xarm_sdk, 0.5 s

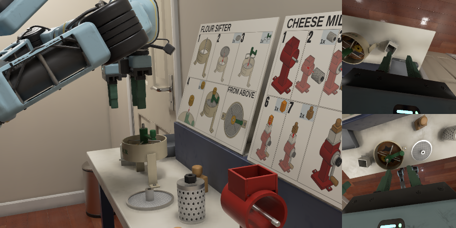R 482 34 217, -1 1 -100, -2 -100 -1, 42. L 461 259 187, 0 1 -100, 8 100 1, 39. Base. Camera 207 -1016 388, 32 93 -19, 94 -33 -5
right.set_servo_cartesian([482.4, 33.8, 217.5, -179.7, 0.5, -1.1])
right.set_gripper_position(322)
left.set_servo_cartesian([461.3, 259.2, 187.4, 179.6, 0.0, 175.1])
left.set_gripper_position(301)
base.move(0.0, 0.0, 0.0)

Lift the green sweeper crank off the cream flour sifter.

right.set_servo_cartesian([498.9, 71.9, 181.6, -179.5, 0.1, -1.0])
left.set_servo_cartesian([453.6, 303.6, 186.7, 179.9, -0.5, 155.8])
base.move(-0.2, -0.1, 0.0)
